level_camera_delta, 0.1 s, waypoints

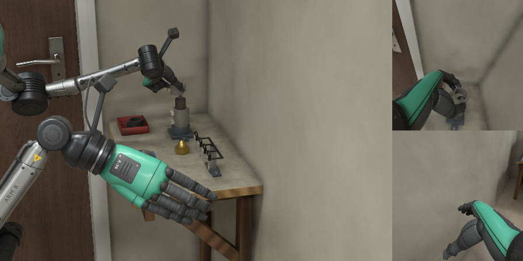R -20 443 868, 60 57 56, 65 5 -76, 96, tips 15 -12 123, 21 106 124, 4 106 125, -13 107 122, -28 104 102. L -62 533 1669, 58 69 43, 60 0 -80, 35, tips 15 -22 124, 24 -72 125, 6 -72 125, -10 -42 56, -22 -41 51. Base. Camera 692, 0 37 93, 100 0 0

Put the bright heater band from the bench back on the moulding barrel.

R500500500 L509513505500501500486t502476494i498514497m500511497r500500500l501501501 B500500500
